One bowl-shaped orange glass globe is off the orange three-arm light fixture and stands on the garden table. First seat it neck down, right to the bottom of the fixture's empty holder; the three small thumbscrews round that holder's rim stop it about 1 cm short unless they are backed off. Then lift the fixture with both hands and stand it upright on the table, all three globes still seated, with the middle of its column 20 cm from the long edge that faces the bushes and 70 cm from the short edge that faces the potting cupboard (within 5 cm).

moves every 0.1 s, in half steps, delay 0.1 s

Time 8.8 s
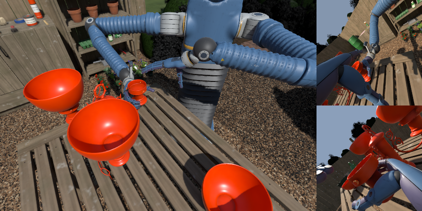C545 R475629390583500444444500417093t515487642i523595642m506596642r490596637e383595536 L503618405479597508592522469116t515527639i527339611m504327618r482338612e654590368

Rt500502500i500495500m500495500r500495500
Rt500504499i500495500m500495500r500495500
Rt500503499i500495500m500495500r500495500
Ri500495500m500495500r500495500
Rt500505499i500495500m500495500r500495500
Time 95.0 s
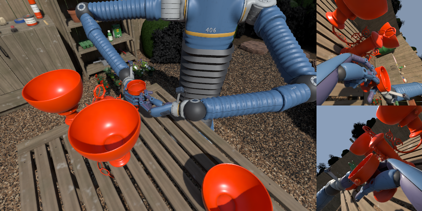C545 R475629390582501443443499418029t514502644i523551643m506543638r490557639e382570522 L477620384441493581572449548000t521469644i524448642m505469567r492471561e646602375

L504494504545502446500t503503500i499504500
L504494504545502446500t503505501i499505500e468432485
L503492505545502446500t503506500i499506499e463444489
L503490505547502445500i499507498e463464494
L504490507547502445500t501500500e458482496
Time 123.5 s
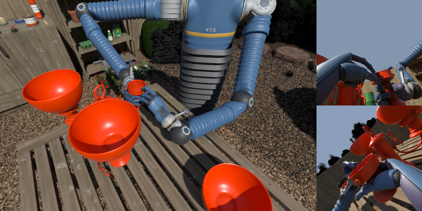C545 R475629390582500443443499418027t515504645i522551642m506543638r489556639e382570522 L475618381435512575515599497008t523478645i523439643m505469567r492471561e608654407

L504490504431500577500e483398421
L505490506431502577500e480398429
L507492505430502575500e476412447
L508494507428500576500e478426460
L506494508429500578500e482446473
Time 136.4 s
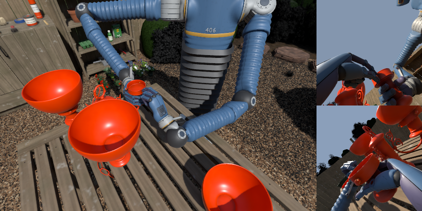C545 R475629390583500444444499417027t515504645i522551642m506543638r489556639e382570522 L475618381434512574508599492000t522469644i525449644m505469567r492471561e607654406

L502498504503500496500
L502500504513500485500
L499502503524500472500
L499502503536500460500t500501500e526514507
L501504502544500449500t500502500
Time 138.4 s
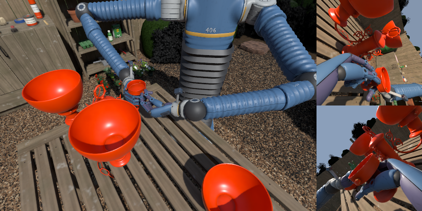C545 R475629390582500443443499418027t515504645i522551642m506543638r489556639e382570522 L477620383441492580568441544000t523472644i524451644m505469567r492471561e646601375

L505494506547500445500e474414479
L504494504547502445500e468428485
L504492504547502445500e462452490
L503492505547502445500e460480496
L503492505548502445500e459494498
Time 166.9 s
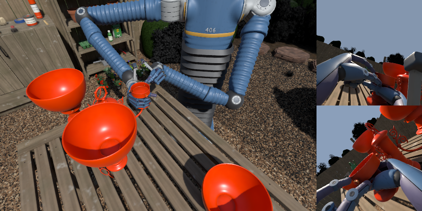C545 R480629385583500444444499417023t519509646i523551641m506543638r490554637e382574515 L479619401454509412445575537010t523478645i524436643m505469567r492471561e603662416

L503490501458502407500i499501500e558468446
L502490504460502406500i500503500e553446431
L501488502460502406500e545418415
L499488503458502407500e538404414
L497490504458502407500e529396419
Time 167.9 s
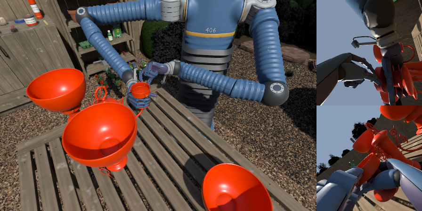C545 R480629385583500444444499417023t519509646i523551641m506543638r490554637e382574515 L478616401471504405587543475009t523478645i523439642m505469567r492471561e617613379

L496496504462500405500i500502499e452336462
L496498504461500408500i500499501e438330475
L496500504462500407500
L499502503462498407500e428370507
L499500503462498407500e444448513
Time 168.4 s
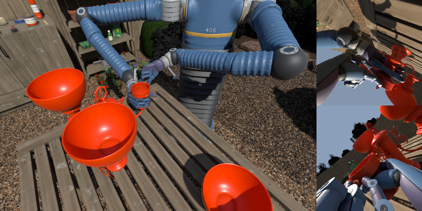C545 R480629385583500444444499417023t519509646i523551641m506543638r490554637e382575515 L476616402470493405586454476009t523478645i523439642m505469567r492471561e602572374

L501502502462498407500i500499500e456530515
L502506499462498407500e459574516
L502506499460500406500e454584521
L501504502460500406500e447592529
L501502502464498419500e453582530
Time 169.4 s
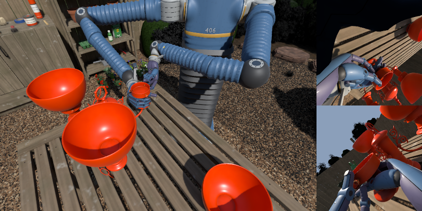C545 R480629385582501443443499418023t519509646i523551641m506543638r490554637e382575515 L475618402459488410489402518009t523478645i523438642m505469567r492471561e587594382

L503498501500500500500
Lt500493500i500510500
Li501509501
L501496502i500510500
Lt500496500i500510499
L502494499t500494499i499512498
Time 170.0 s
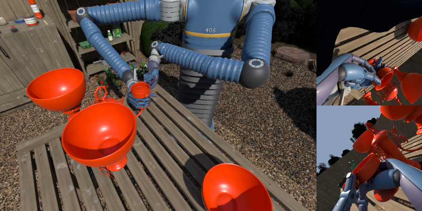C545 R480629385582500443443499418023t519509646i523551641m506543638r490554637e382575515 L475619403459489410489402518002t523474645i524443644m505469567r492471561e587594382

Lt499491499
Lt499489499
Lt499490499
hold
hold
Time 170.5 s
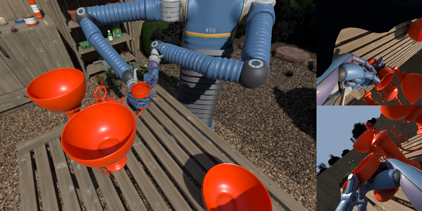C545 R480629384583501444444499417023t519509646i523551641m506543638r490554637e382575515 L475619403458489410489402517000t521470644i526443646m505469567r492471561e587595382

hold
L501494497504500513500e513542504
Rt501512500i497486495 L501492497510500529500e530580510
L500492496519500547500e542592513
L500490496525500559500
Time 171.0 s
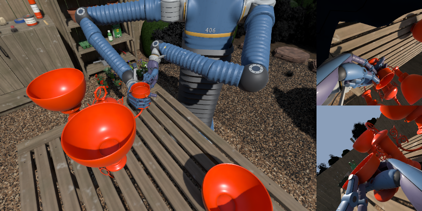C545 R480629384583501444444499417024t518507646i523551641m506543638r490554637e382574515 L475618403460489409502401511000t520469644i526444646m505469567r492471561e592607384

L500490496526500565500
L500492496527500567500
L500492496527500567500e553576516
L500492496527502567500t506504500e552562514
Rt503514501i497486495r499498499 L500492496525502568500t510506500e553566521
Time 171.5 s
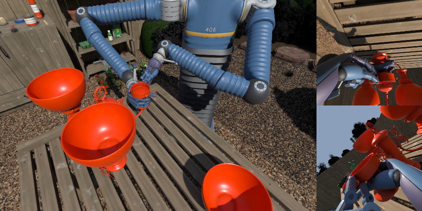C545 R480629384583501444444499417025t518507645i524552641m506543638r490554637e382574515 L476617403467491406556418488000t518469644i527445646m505469567r492471561e605626388

L502490495525500568500t513506500
L503488496528500569500t509505500
L504486498528502569500t498500500
L504486500525502568500t493497500
L504486500523500569500t492496500
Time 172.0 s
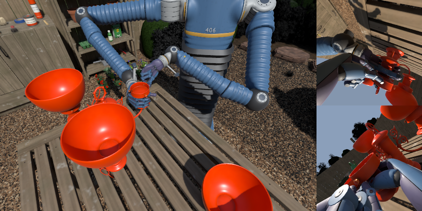C545 R480629384583501444444498417025t519507645i524552642m506543638r490554637e382574516 L476617402471498404591468473002t529475644i527447645m505469567r492471561e617649400

L504486500525500568500e526596583
L505484502525500568500t498499500e520594593
Rt496514501i496483493r500498499 L507484501525500568500e513594606
L508484503523500569500e503596622
R507506505 L508484503523500569500e490592637
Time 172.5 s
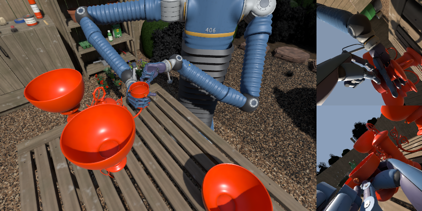C545 R480628384583501444444498417024t520508646i524553641m506543638r490554637e382574516 L477618401471506404592530474000t523472644i527449645m505469567r492471561e622674426

L508484503524500571500e477586650
L508482503524500571500e469572652
L508496498527498567500e472546610
L509500496526498565500e483516547
Rt502513501i497485495 L506502495527498567500t499498500e491496491
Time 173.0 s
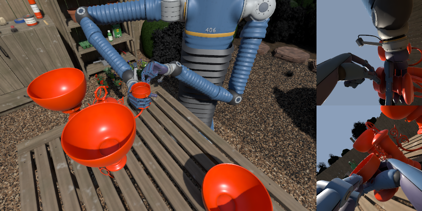C545 R481629385583501444444499417024t516508646i523552641m506543638r490554637e382574515 L478616402467510406562577487000t523472644i524453643m505469567r492471561e618689453

L506504495529498566500t498498500e487490479
L506504495529498566500t498497500e479488477
L506504495529498566500t499497500e474486475
L504504496529498566500e470476459
L504504496530498565500t502498500e466468445
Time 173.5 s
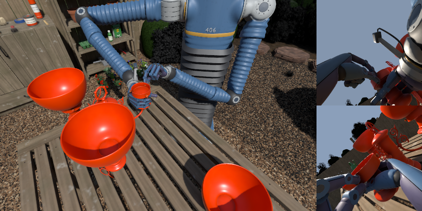C545 R481629384582501443443499418024t516508646i523552641m506543638r490554637e382574514 L479618401459512410502599512000t521470644i524452643m505469567r492471561e613685447

Rt503514501 L504506496530498565500t503499500e462464443
L503508496530496565500t504500500e458464447
L503508496530496564500t503501500e453462452
L501508497531498563500t500501500e453460454
L501508497532498564500t498501500e453460459
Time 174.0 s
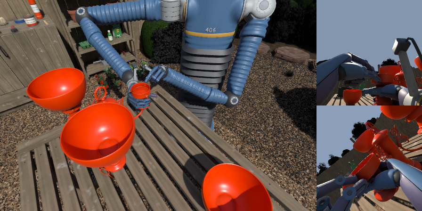C545 R481629384583501444444499417024t517508646i523552642m506543638r490554637e382574514 L478618401453508412452581533000t525470644i525451643m505469567r492471561e606678436

L501510497532498564500e451462464
L499510498531498563500t498501500e453478492
L498510501531498563500e455502527
L498508501532498564500e457504530
L496508502532500564500t499500500i498506498e461506533
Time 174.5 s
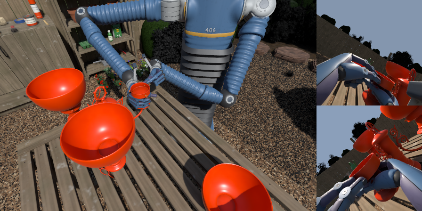C545 R480629384583500444444499417024t517508646i523552642m506543638r490554637e382574515 L478619401449501414417524549000t523472644i525450644m505469567r492471561e593672433

L496504502530500561500t499499500e464498522
L496504502527500549500t499498500e471498519
Rt503514501i497483493 L498502501521500537500t499497500i498507498e478496509
L498502501512500519500t499496500
L498502501505500506500t500495500
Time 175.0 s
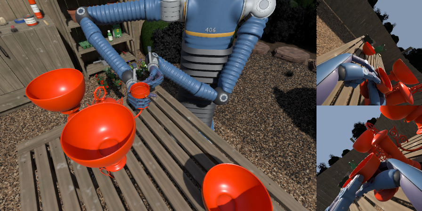C545 R480629384583500444444499417023t518508646i523552641m506543638r490554636e382574515 L477619401450496414417475550000t522473644i525451644m505469567r492471561e588672437

hold
hold
L500502500t502506500i501491501
Lt503511500i499491500
Rt503513501i497485494 Lt503514500i498491500
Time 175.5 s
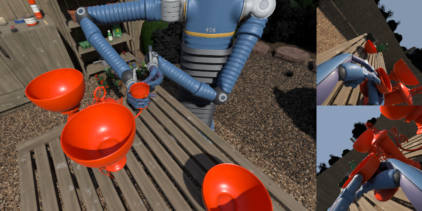C545 R480629384583500444444499417023t518509646i523551641m506543638r490554636e382574515 L477619401450496414417473549003t524477645i524447644m505469567r492471561e588673438

Lt501506500i498490500
Lt499498500i500488501
Lt498493500i504488502
Li503497501
Li500504499
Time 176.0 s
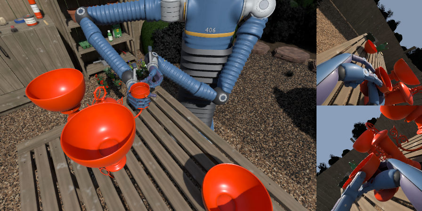C545 R480629384583500444444499417022t518509646i522551641m506543638r490554636e382574515 L477620401450497414417474549012t523478645i526433645m505469567r492471561e588672437

Li498506498
Li498504498
hold
hold
L503498501491500482500e506486472
L504496500482502460500
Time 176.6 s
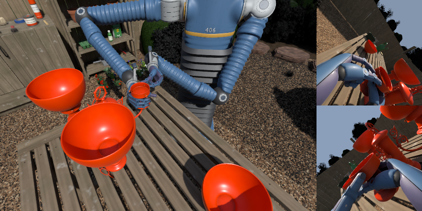C545 R480629384583500444444499417022t518509646i522551641m506543638r490554636e382574515 L477620401450497414417474549008t523478645i523439643m505469567r492471561e588672437

L508494498470502435500e527454420
L509492500463502418500e535464431
L508492498460500411500e543480452
L507492501459500409500i499500499e546482457
L504490500456500408500e553484458
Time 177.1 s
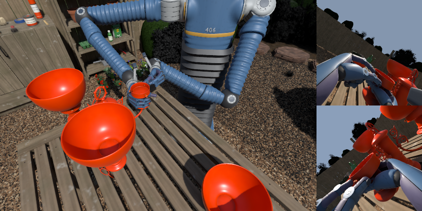C545 R480629385583501444444499417022t518509646i522551641m506543638r490554636e382574515 L478620401450506414424545547009t523477645i523438643m505469567r492471561e599664420

Rt503512501i498486495 L504490500456502408500e555470445
L504492503458502407500e553448427
R504498503 L503488501458502407500e547422411
L501488502459500409500e540410411
L499488503459502409500i501500500e536402415
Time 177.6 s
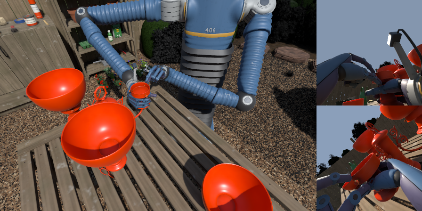C545 R480629385583500444444499417022t519510647i523551641m506543638r490554636e382574515 L479619401457512411481596522008t523477645i522439642m505469567r492471561e610654405

L497490504458502407500e530394420
L497492504458502407500e522386424
L497492504461502408500e510376430
L497492504461500408500e499368436
L496492504460500406500e486356445
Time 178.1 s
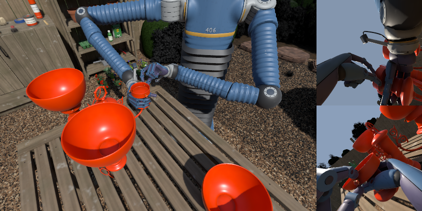C545 R480629385583500444444499417022t519510647i523551641m506543638r490554636e382574515 L478617401466509406560579486008t523477645i523439642m505469567r492471561e618626385

L494496505460500406500e470348454
L496496504461500408500e458338465
L496498504461500408500e445334479
L496498504461500408500e432330494
L497500504461500408500e436362505
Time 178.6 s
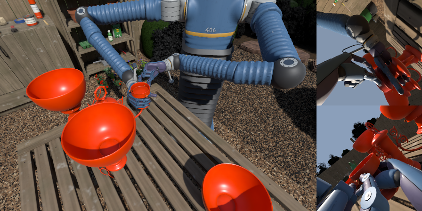C545 R480629385583500444444499417022t519510647i523551641m506543638r490554636e382574515 L476616402470497405595491471008t523477645i523439642m505469567r492471561e606576374

L499500503462498407500e450448512
L499504503462498405500e462528513
L500504500460498406500e465564511
L500504500461500408500i499500501e457578517
L501504502459498409500e451586522
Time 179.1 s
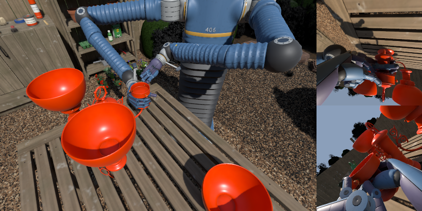C545 R480629385583500444444499417022t519510647i523551641m506543638r490554636e382574515 L475617402465489407553416490008t523477645i523438642m505469567r492471561e596578376

L502502504460500411500e449586528
L503502501467500425500e456574529
L503502501475498445500e467556523
L503498501486498471500i501500500e479532515
Rt501511501i497487496
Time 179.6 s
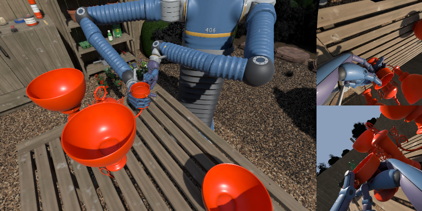C545 R480629385583500444444499417022t519510647i523551641m506543638r490554636e382574515 L475619402457489410491402517008t523477645i522439643m505469567r492471561e587593382

hold
hold
Lt500494500i500510500
hold
Rt502510500i498486495r499499500 Li500510500
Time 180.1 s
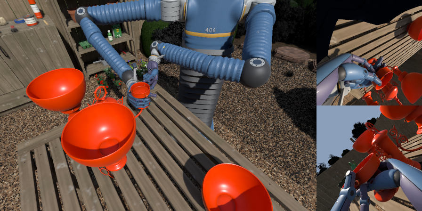C545 R480629385583500444444499417021t518511647i522551642m506543638r490554636e382574515 L475619402458489410489402517004t523475645i524442644m505469567r492471561e587593382

Lt499493500i499511499
L502494499498500501500t499491499i499512498
Lt499488499
Lt499487498i498512496
L503494496t500488499
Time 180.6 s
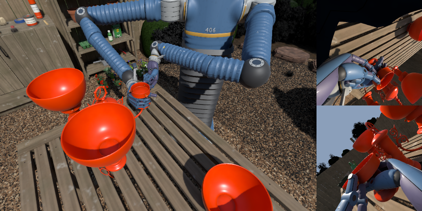C545 R480629384583500444444499417023t518508646i523551642m506543638r490554637e382574515 L475619403458489410490402517000t521471644i526444646m505469567r492471561e587594382

Lt503490499
hold
hold
Le494490501
Le492470497
Le489454496
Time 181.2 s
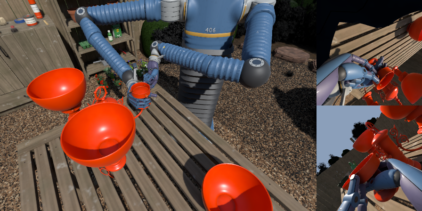C545 R480629384583501444444499417024t518508646i523551642m506543638r490554637e382574515 L475619403458489410489402517000t520469644i526443646m505469567r492471561e586591382

Le486448498
L503494496502500504500e494462496
L501494497505500515500e512516496
L501492497513500530500e534582501
L503492496519500547500e547612505
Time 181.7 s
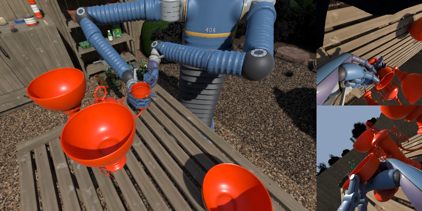C545 R480629384583500444444499417024t518508646i523551642m506543638r490554637e382574515 L475619403458489410493401515000t520468644i527443646m505469567r492471561e586586381

L502490495525500559500
L502490495528500564500
L502490495527500567500t505504500
L502492495527500567500t509507500
L502490495527502567500t513509500
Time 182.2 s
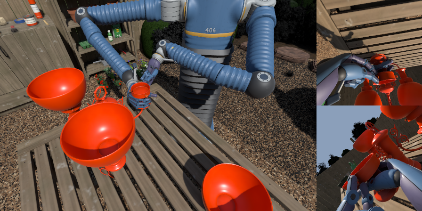C545 R480629384583501444444499417023t518508646i523552642m506543638r490554637e382574515 L475618403465491407547412492000t519471644i527445646m505469567r492471561e602615383

L502488495527502567500t513505500
L504486496528500569500t504501500
L505486497526500570500t495496500e549576531
L504486498525500568500t491495500e546572533
L504484498525502568500t492496500e541584547
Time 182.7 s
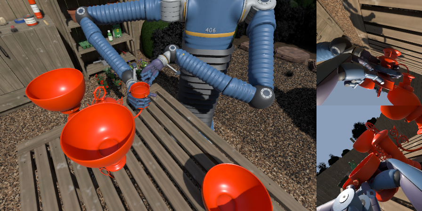C545 R480629384583501444444499417023t519509646i523552642m506543638r490554637e382574516 L476617402470496405587457474001t529475644i527447645m505469567r492471561e616637391

L504486498527502567500t496498500e537602564
L506484499525500568500e530606579
Rt496513501i496484494 L506484499525500568500e521604590
L505484502525500568500e513604603
L506486504525500568500e505602614
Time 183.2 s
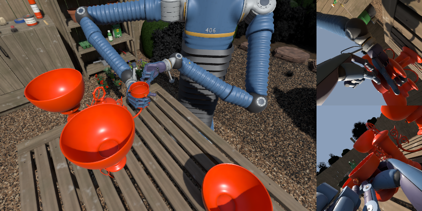C545 R480628384583501444444499417022t520511647i523552642m506543638r490554637e382574516 L477618401470505405594519472000t523472644i527449645m505469567r492471561e624664412

L508484503525500568500e495598623
L508484503526500570500e484592633
L509486500526498570500e474582640
L507498496527498567500e468570641
L508502494526498565500t499498500e473542598
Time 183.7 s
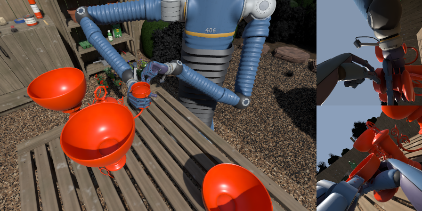C545 R481629384583501444444499417021t516510647i522551642m506543638r490554637e382574515 L478616401466510406565575485000t523473644i524454642m505469567r492471561e620686446

Rt501512500i498486494r500497499 L506504495528498564500t498497500e477518547
L505504493529498566500t497496500e479500506
L506506495529498566500t497495500e477490485
Rt503514501i498487495r500498499 L506504495529498566500t498494499e473486478
L504506496530498564500t500494499e468480467
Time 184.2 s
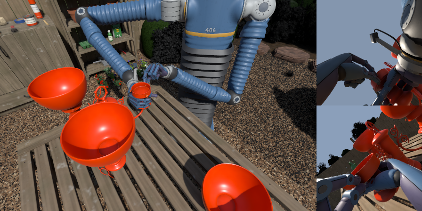C545 R481629384583501444444499417024t516507646i522550641m506543638r490554637e382574514 L478617401459512409512599507000t521471644i524454642m505469567r492471561e615687450

L504506496531496563500e465472453
L504506494532496564500e461464444
L504506494530498565500t503506500e457462445
L502508495530498565500t504509500e457462450
L502510495531498563500t505511500e453460454
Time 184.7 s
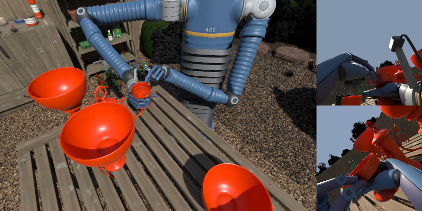C545 R481629384583501444444499417023t518508646i523550641m506543638r490555636e382574514 L478618401453509412461587530000t522469644i524453642m505469567r492471561e608681440

L501510497533498562500t501505500e450460458
L499512498533498562500t498499500e452462462
Rt503514501 L499512498534498564500t497496500e453470477
L499512498534498564500t498496500e455494518
L497512499533498562500e459504530
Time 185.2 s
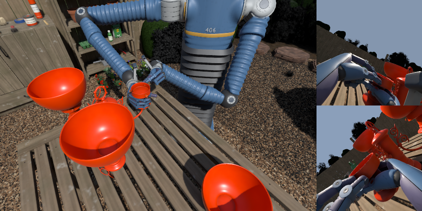C545 R480629384583501444444499417023t518508646i523551641m506543638r490555636e382574515 L478618401449503414422541548000t524474644i525452643m505469567r492471561e597671430

L496512500533498562500e462508535
L496510500532500560500e466502526
L496508500526500547500e474498515
L496506502519500533500t499499500e480500514
L498506501511500517500t499497500
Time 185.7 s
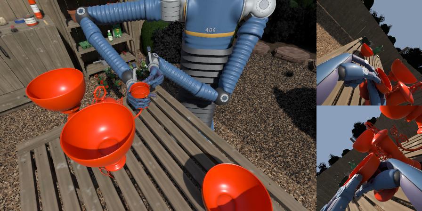C545 R480629385583500444444499417022t518509647i523551641m506543638r490555636e382574515 L477619401449496414416480551000t523473645i525452643m505469567r492471561e589673437

Lt498496500
Lt498495500
Lt499494500
Lt500498500i500500499
Lt500505500i500491500
Lt501509500i498491500
